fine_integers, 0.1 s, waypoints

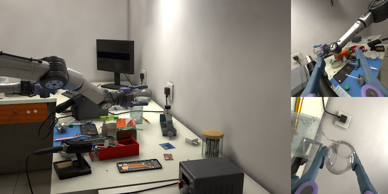R 818 -474 143, 89 -45 -2, 6 8 99, 65. L 585 -173 179, 4 -100 5, -100 -4 0, 84. Camera -401 -1182 449, 85 49 -22, 50 -87 1
81829,-47370,14306,13533,9363,7743,6456,58495,-17269,17946,11952,-11569,12617,8447

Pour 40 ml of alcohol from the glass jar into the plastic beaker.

81825,-47364,14362,13735,9298,7878,5516,58484,-17253,17960,11967,-11581,12656,8447
